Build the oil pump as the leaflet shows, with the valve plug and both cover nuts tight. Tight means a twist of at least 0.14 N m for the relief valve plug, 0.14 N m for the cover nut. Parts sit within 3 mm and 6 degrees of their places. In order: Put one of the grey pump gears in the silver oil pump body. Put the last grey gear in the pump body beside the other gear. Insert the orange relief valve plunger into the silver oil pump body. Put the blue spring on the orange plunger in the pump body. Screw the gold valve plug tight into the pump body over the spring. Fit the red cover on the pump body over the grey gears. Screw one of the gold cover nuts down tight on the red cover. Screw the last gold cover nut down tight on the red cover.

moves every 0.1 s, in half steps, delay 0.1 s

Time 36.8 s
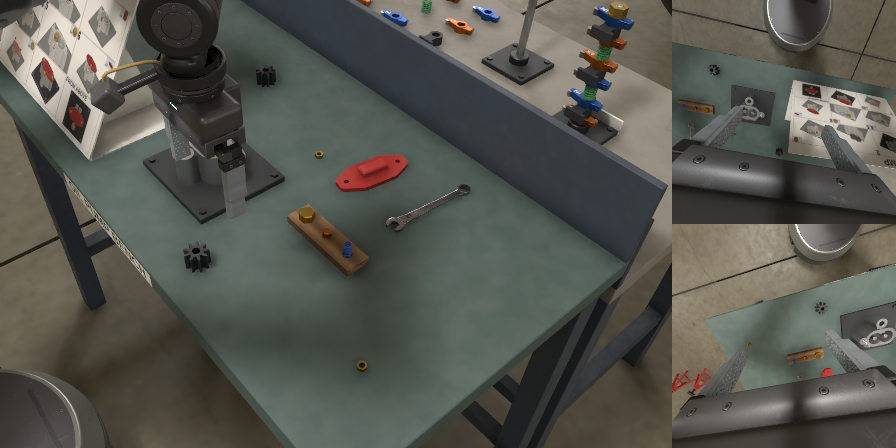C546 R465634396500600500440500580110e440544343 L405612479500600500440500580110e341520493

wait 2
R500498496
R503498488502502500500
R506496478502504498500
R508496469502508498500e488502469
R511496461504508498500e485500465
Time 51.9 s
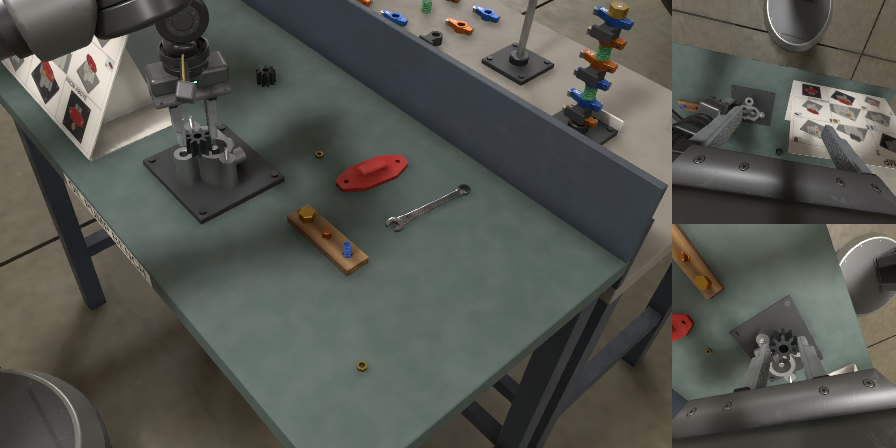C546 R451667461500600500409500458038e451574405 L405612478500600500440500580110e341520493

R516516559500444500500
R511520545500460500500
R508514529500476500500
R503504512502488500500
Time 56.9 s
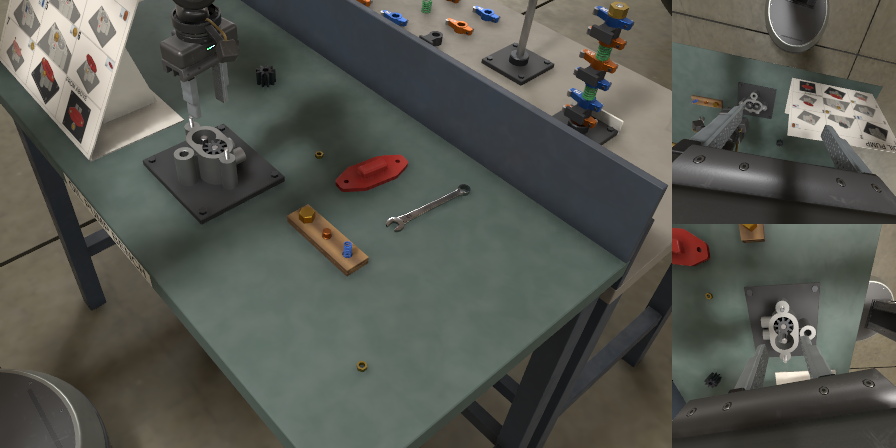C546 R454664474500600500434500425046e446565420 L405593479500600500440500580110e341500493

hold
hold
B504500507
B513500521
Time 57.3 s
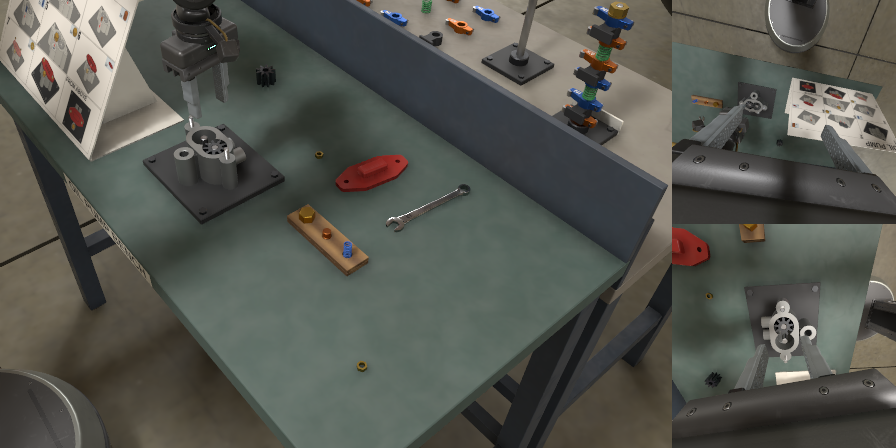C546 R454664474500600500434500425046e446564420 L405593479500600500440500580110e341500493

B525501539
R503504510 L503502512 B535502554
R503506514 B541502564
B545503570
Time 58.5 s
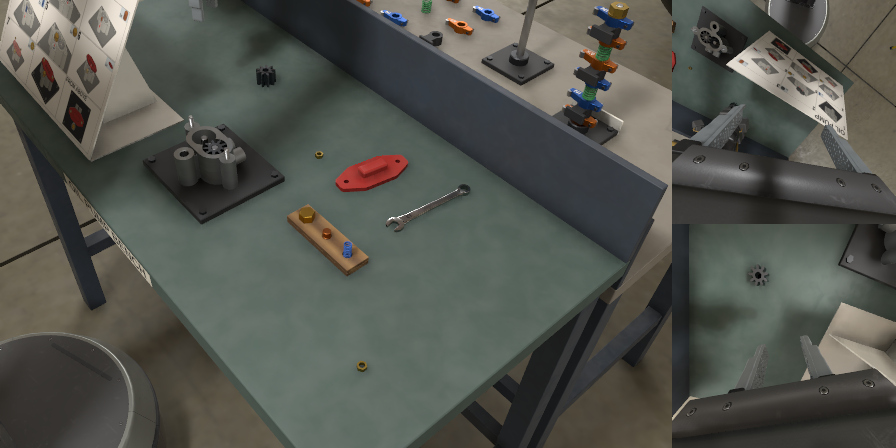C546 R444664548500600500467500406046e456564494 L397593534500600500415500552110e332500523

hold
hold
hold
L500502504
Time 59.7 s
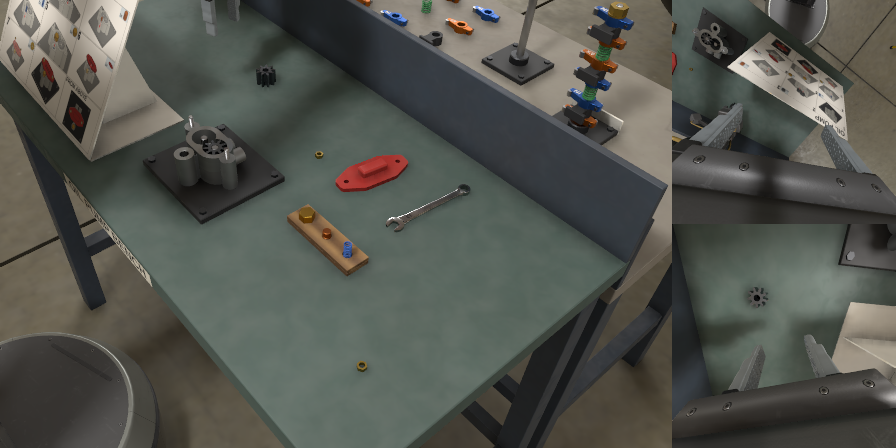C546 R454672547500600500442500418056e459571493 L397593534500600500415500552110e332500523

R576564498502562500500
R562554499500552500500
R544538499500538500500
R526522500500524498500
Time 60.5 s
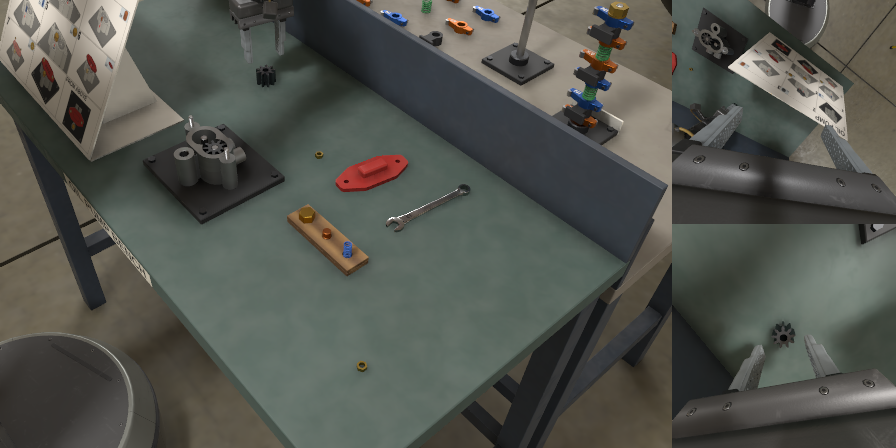C546 R470686546500600500412500453056e459588492 L397593533500600500415500552110e332500523

hold
hold
hold
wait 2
R500512500
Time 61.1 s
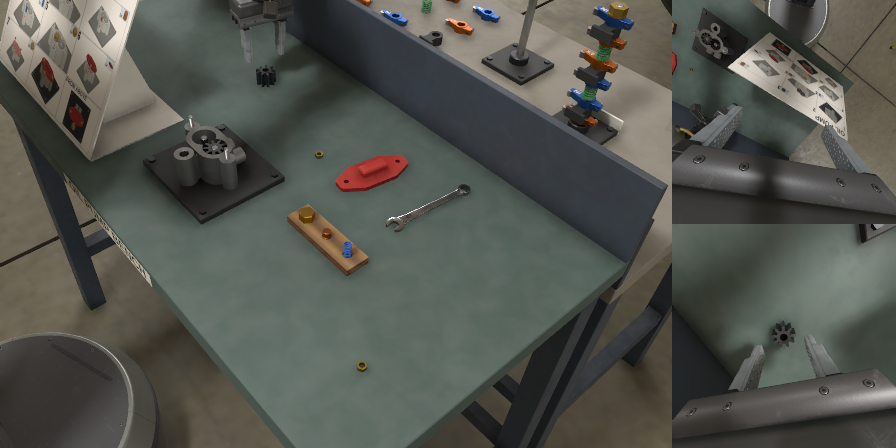C546 R470686546500600500412500453056e458588492 L397593533500600500415500552110e332500523

R500526500
R498538500
R498538500
R500532500
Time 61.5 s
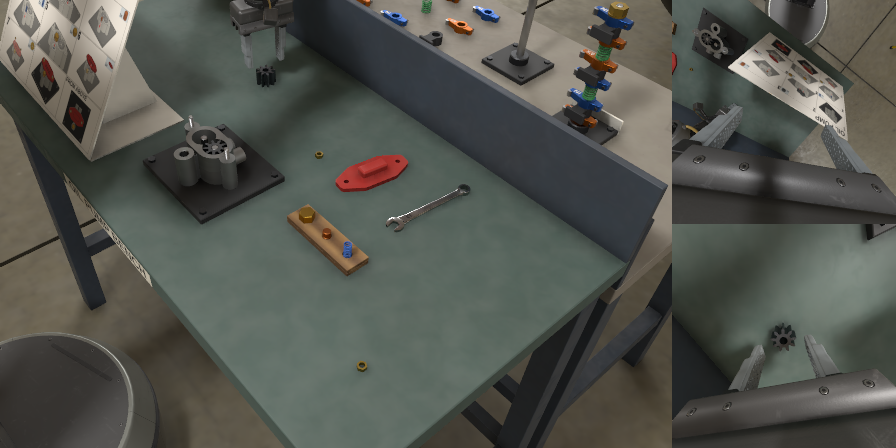C546 R470691547500600500412500453056e456593493 L397593533500600500415500552110e332500523

R500524500
R500512502
hold
hold
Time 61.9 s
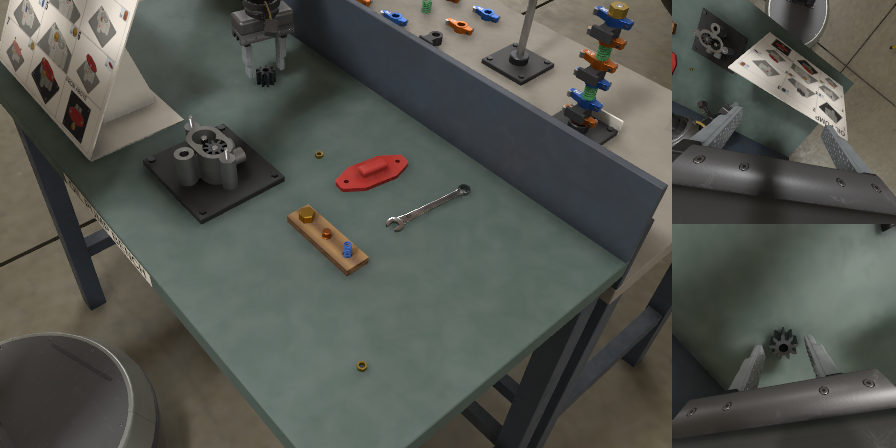C546 R470695547500600500412500453056e454596494 L397593533500600500415500552110e332500523

R500500500500500498472
hold
hold
hold
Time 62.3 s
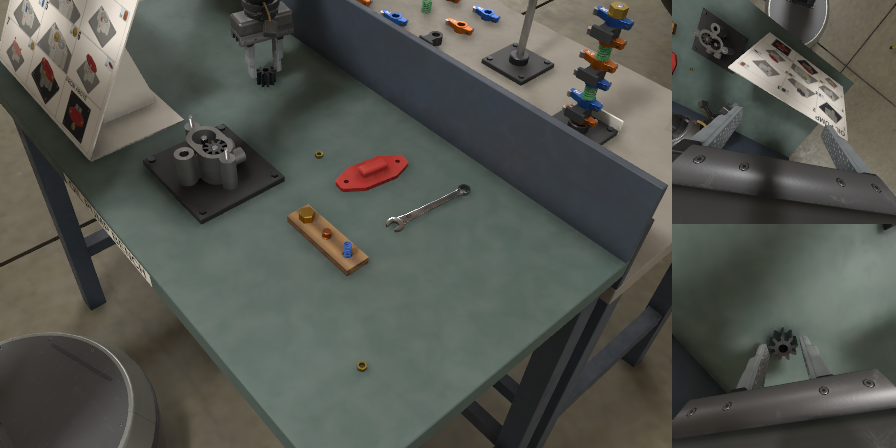C546 R470696547500600500412501453038e454596494 L397593533500600500415500552110e332500523

hold
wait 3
R500484498
R499470492500498500500
R492460473500494500500e552450470
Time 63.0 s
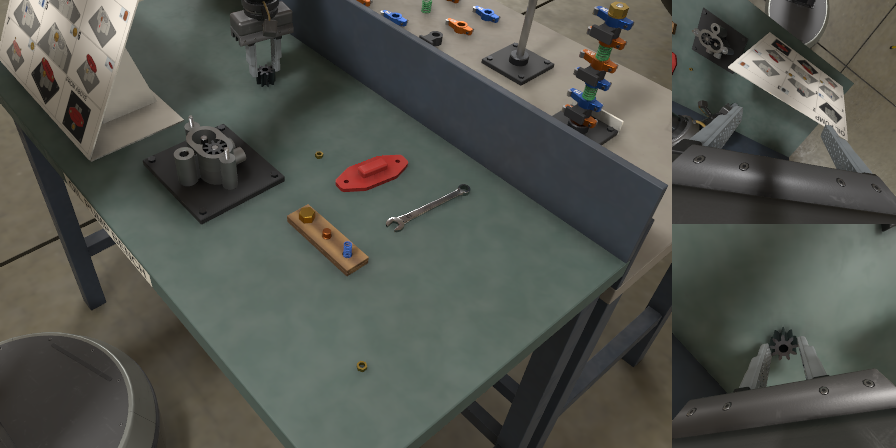C546 R470694546501600500412501453038e454595494 L397593533500600500415500552110e332500523

R482460446500490502500e572442449
R472458414500488502500e590442429
R466454393500486502500e589440412
R461454379500482500500
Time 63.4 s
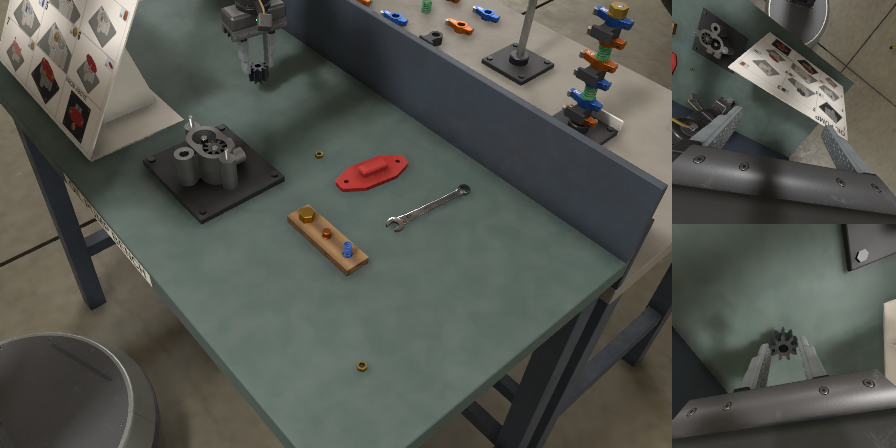C546 R466686532500600501416501446038e471583480 L397593533500600500415500552110e332500523

R459452379500482500500
R457452376498482500500
R457452378498482502500
R459454379498482502500e538464427
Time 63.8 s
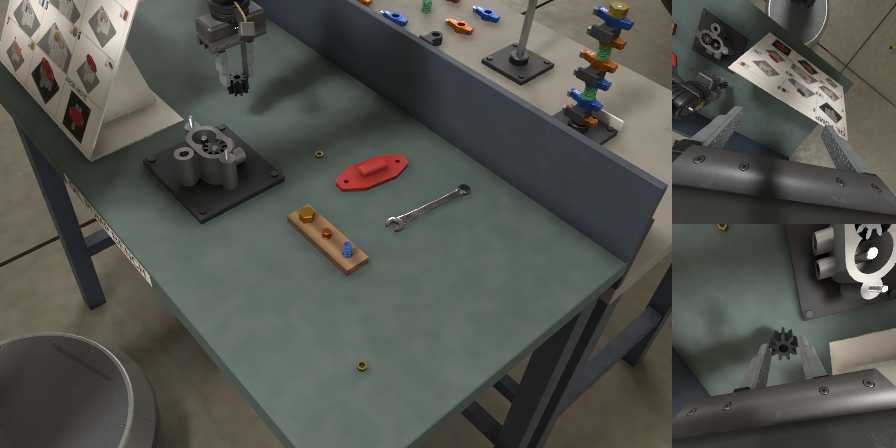C546 R458677509501600501423501437038e483575464 L397593533500600500415500552110e332500523

R461454379498482502500e531464430
R463458385498484500500e527470436
R466468397498486500500e522482444
R472494420498488500500e515498463
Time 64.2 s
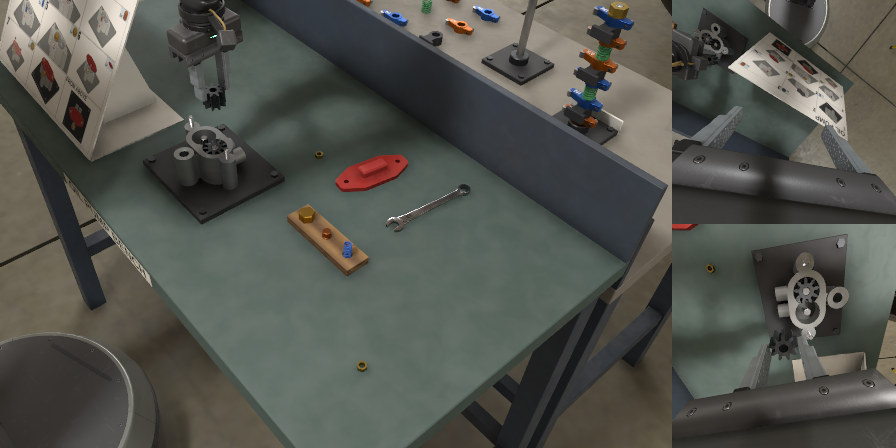C546 R452669490500600501429501429038e488570454 L397592533500600500415500552110e332500523

R482518444498488502500
R490530471
R497530488500496500500
R498520496
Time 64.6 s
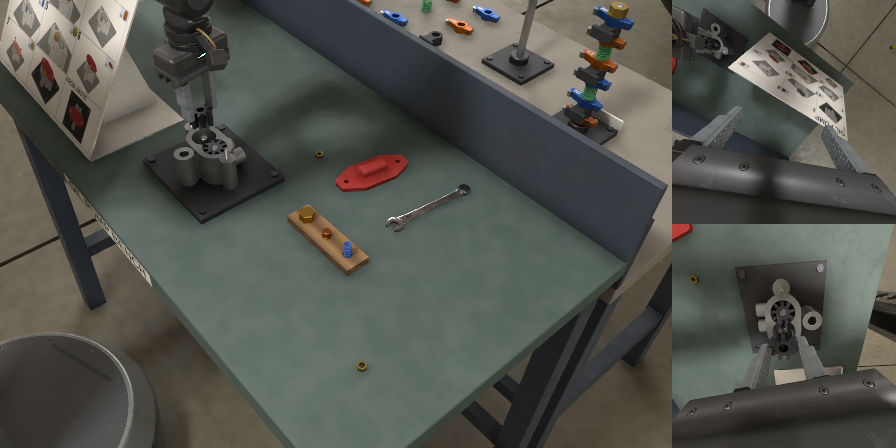C546 R448672480500600500434500425038e490571448 L397593533500600500415500552110e332500523

R500510498
R498502500
hold
hold
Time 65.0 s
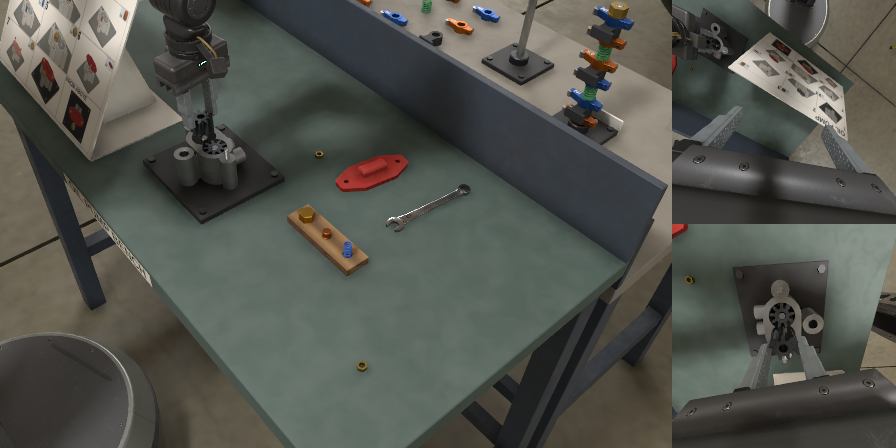C546 R448674480500600501434501425038e490574448 L397593533500600500415500552110e332500523

hold
hold
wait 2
R500504500
R502512500500498500500
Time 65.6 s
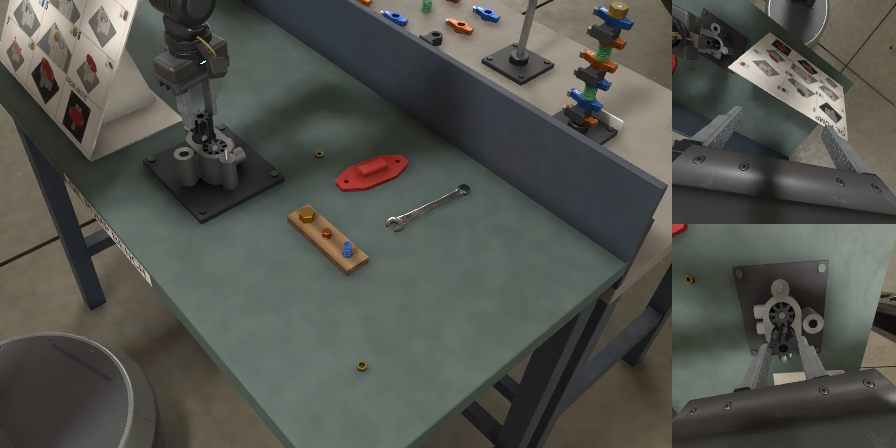C546 R448675480500600501434501425038e490574448 L397593533500600500415500552110e332500523

R502516500
R500514500
R498510500
R498510500
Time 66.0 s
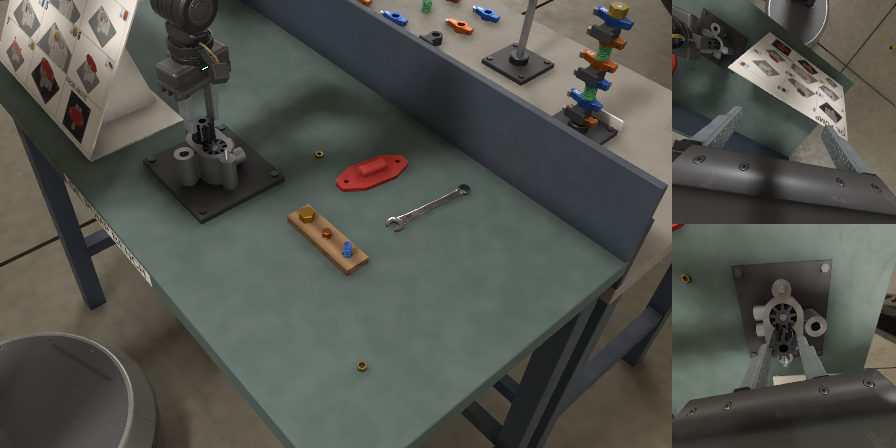C546 R449677480500600501435501424038e490576449 L397593533500600500415500552110e332500523

R500512500
R500516500
R500516500
R500516500
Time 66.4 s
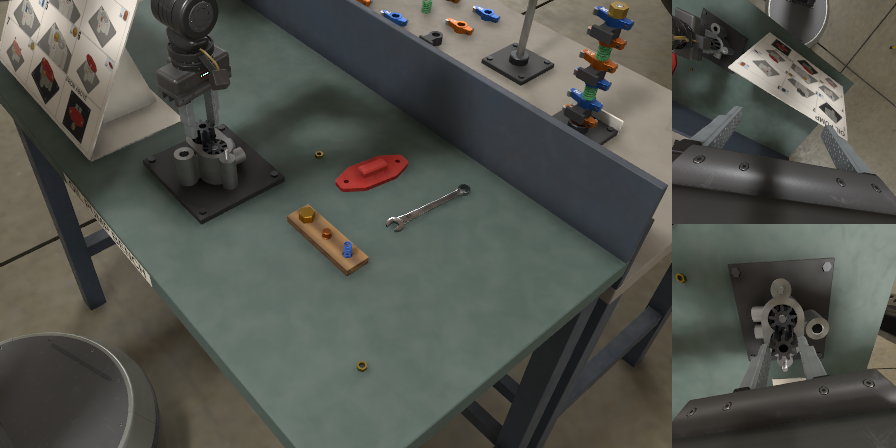C546 R449680480500600501435501424038e490578449 L397593533500600500415500552110e332500523

R500516500
R500516500
R500510500
R500504500
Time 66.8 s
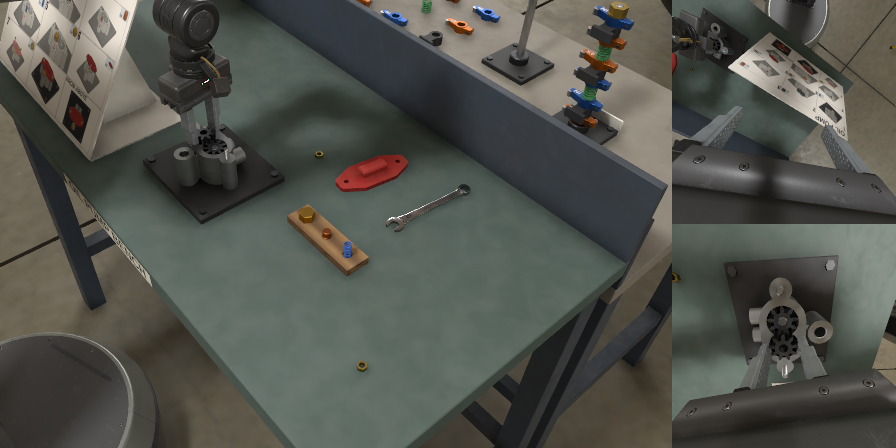C546 R449683480500600501435501424038e490580449 L397593533500600500415500552110e332500523

hold
hold
R500500500500500500510
R500500500500500500508
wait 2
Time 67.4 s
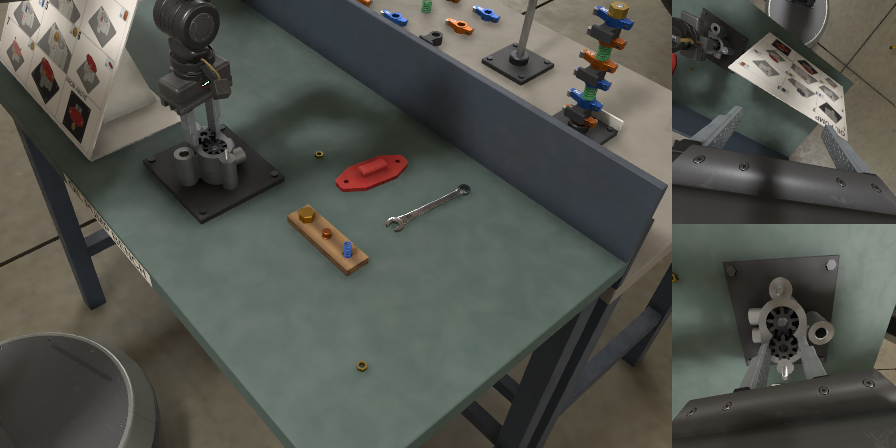C546 R449684480500600501435500424039e490581449 L397593533500600500415500552110e332500523

hold
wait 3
R498482500
R498466500
R500458500e502464500
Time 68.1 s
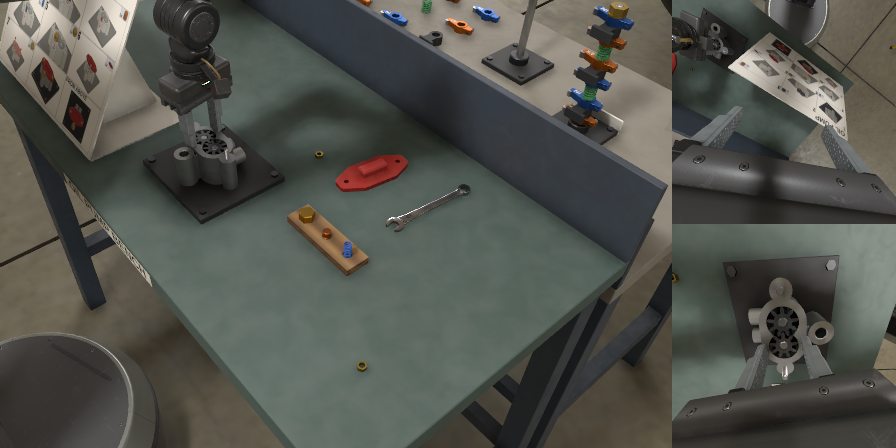C546 R449682480500600501435501424046e490579449 L397593533500600500415500552110e332500523

R500466498
R500478498
hold
hold
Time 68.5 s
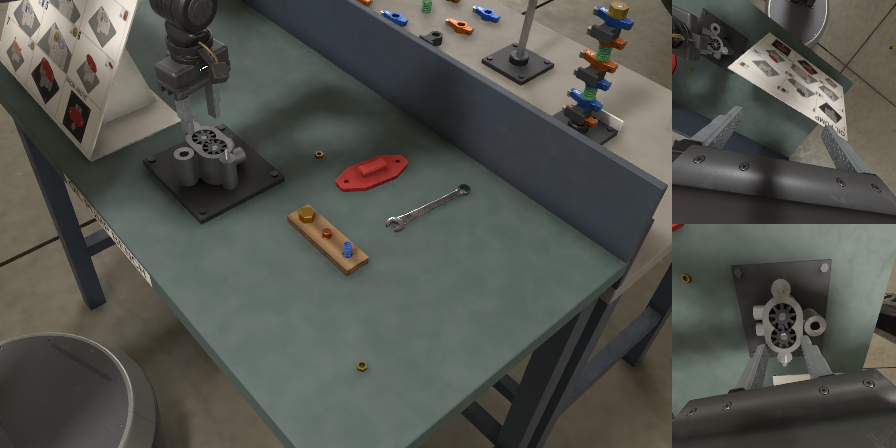C546 R449676480500600501435501424046e490575448 L397592533500600500415500552110e332501523

hold
B496500500
B485500500
B474500502
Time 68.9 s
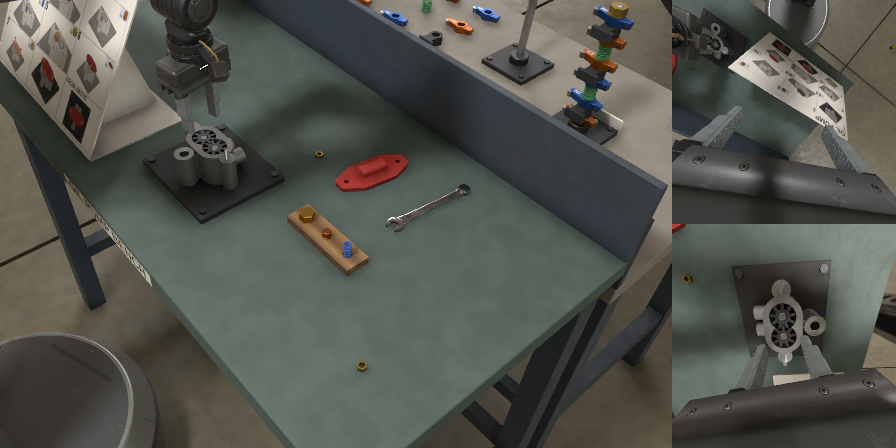C546 R449676480500600501434500424046e490575448 L397593533500600500415500552110e332501522

B472500507
B481499511
hold
R503504512498500500500
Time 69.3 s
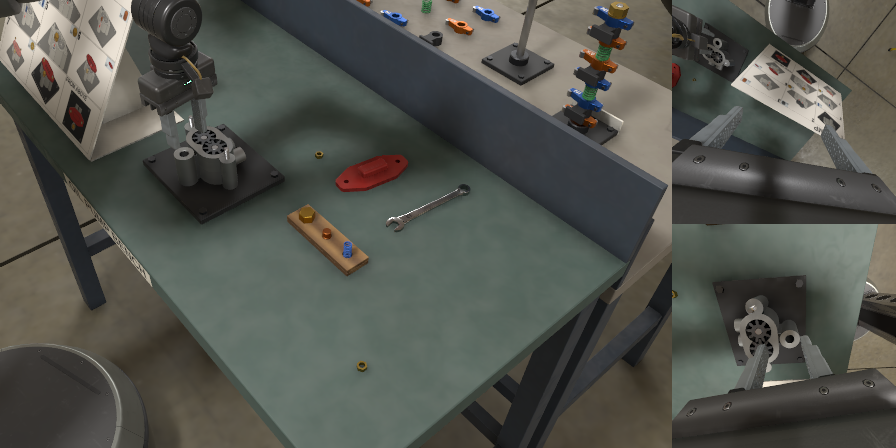C546 R443675469500600502434501424046e485575440 L390591522500600501415500552110e326501514

hold
hold
R499498492
hold
